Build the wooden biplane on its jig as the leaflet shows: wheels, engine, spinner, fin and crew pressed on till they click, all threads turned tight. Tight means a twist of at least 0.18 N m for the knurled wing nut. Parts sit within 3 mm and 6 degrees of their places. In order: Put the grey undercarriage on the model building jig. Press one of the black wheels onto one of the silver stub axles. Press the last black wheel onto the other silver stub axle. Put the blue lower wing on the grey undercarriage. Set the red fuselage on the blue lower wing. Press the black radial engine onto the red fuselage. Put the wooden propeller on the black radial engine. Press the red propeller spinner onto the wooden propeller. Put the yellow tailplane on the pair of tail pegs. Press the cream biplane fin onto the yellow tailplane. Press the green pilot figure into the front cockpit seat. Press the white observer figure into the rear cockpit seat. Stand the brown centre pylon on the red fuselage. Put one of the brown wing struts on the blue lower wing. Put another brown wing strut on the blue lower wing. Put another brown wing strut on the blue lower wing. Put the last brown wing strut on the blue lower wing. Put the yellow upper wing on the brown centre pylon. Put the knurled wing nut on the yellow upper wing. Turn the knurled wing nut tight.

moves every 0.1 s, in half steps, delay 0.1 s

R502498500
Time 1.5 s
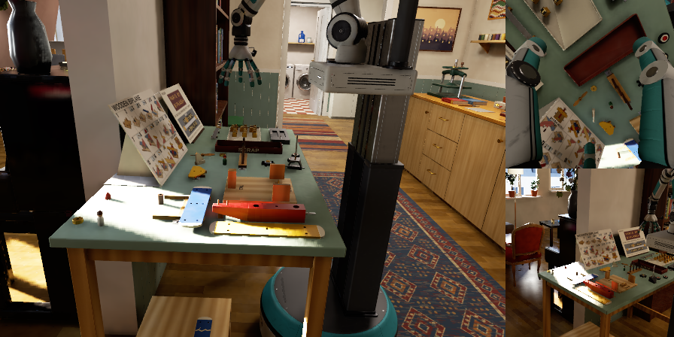C520 R489540633500600500499500400158t500410647i585472647m553573647r447573647l415472647e551408592

R506502492
R511508480
R519516459
R526526439
R524526439
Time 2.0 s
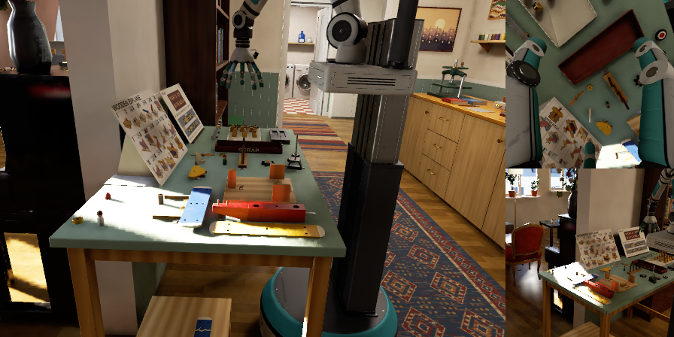C520 R492543627500600500499500400158t500410647i585472647m553573647r447573647l415472647e552408590

R519518455
R511510476
hold
hold
R502498502
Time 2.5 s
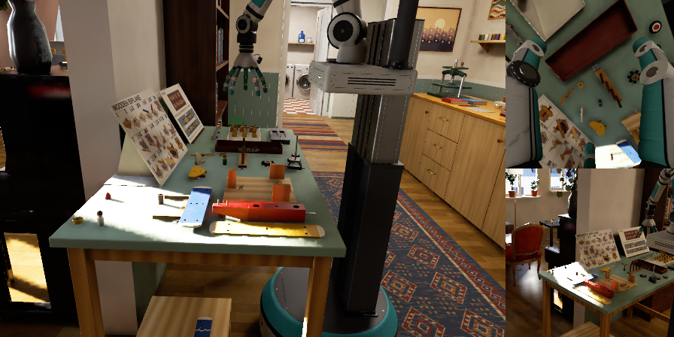C520 R495547619500600500499500400158t500410647i585472647m553573647r447573647l415472647e552407587

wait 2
R504498500
hold
R504498502
hold
R502498500
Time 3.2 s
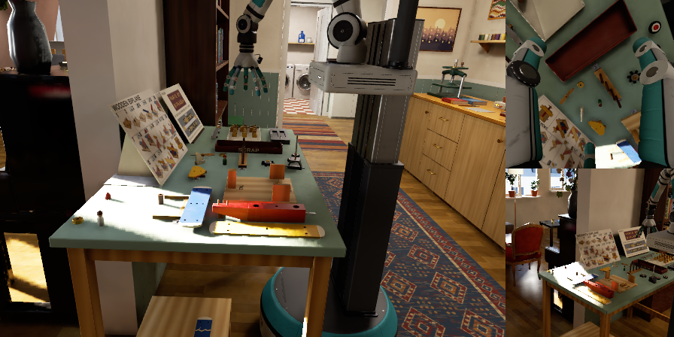C520 R495547619500600500499500400158t500410647i585472647m553573647r447573647l415472647e553407587

hold
B495504500
B487510500
B479517500
B472523500
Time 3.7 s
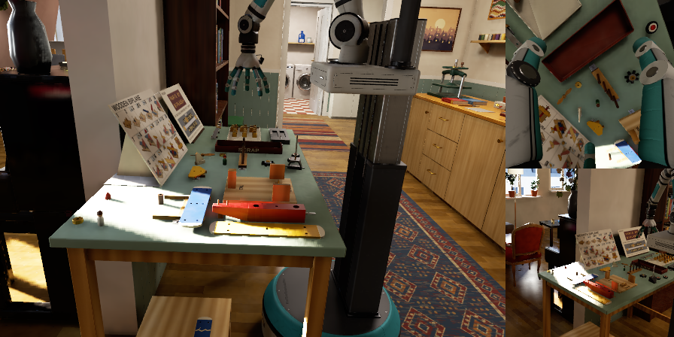C520 R499547617500600500499500400158t500410647i585472647m553573647r447573647l415472647e555406585

B465528500
B461531500
B458534500
B456535500
B456535499
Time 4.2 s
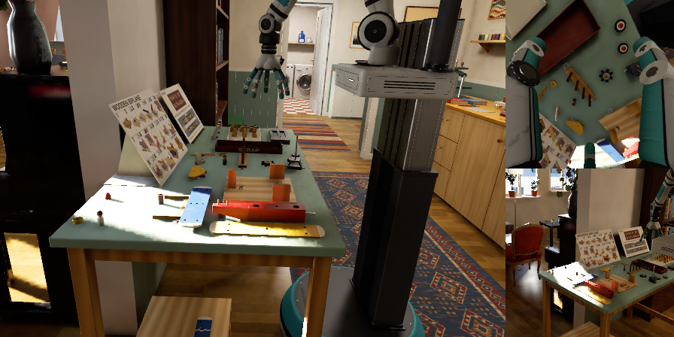C520 R519547599500600500499500400158t500410647i585472647m553573647r447573647l415472647e574406569

B457534499
B461532500
B466527500
B472522500
B479517500
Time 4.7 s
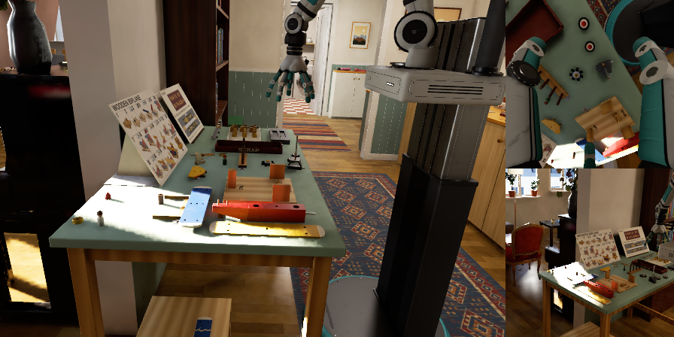C520 R541547582500600500499500400158t500410647i585472647m553573647r447573647l415472647e596407552

B487511500
hold
hold
B500500500
R500504500
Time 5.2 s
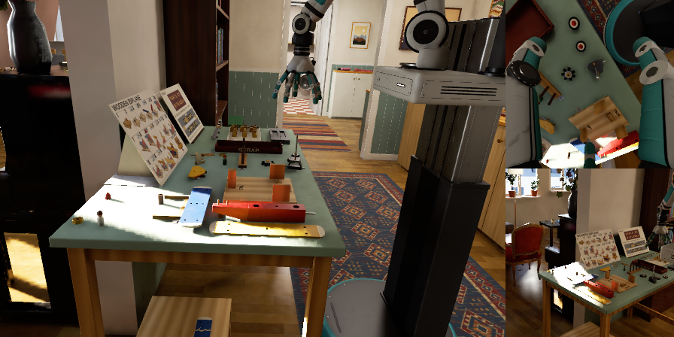C520 R545547579500600500499500400158t500410647i585472647m553573647r447573647l415472647e602407547

R504510498e500512500
R504522500e502526498
R502534500e504538498
R502542500e500542500
R502552500e492546504
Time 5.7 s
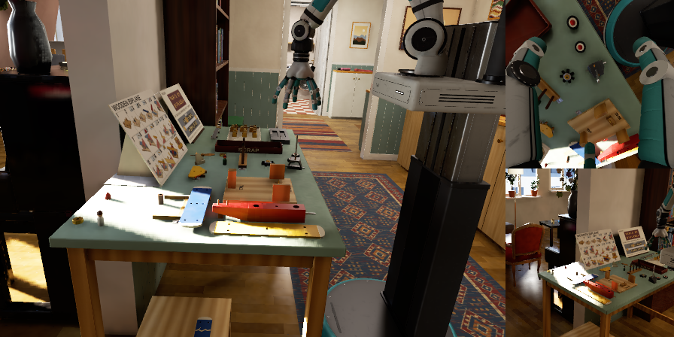C520 R545553578500600500499500400158t500410647i585472647m553573647r447573647l415472647e602412546

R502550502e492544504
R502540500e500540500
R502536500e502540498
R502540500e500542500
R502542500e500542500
